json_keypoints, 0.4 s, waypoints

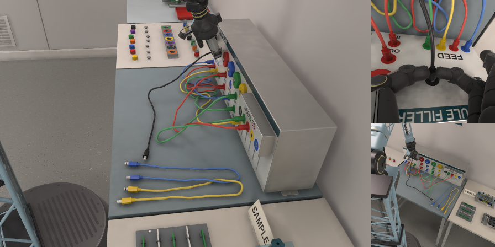R 785 -111 1002, 41 -3 -91, 30 95 11, 9, tips 0 -18 157, 30 94 176, 0 14 160, -30 94 176. Camera 34 -1026 1566, 44 65 -62, 84 -55 3
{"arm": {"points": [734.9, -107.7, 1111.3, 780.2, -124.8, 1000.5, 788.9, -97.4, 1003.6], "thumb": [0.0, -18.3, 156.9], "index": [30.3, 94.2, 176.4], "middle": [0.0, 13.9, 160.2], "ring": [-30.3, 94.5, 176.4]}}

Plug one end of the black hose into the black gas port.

{"arm": {"points": [743.5, -111.2, 1113.0, 790.1, -124.6, 1002.8, 796.4, -105.8, 1005.0], "thumb": [0.0, 3.6, 142.9], "index": [30.3, 94.4, 176.3], "middle": [0.0, -21.2, 132.2]}}
